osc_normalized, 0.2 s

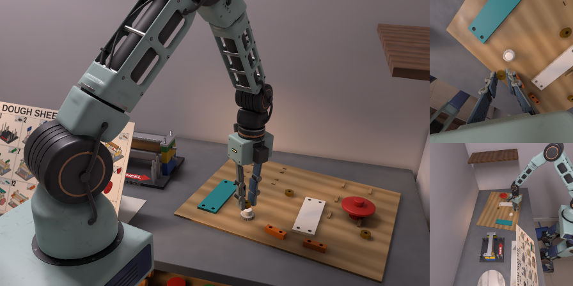R 480 -118 895, 0 0 -100, 88 -47 0, 24. Base. Camera -392 -474 1509, 80 41 -44, 47 -88 2

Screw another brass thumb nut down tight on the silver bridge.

[0.065, 0.171, 0.234, -0.002, -0.006, 0.255, 1.00, 0.000, 0.000, 0.000]
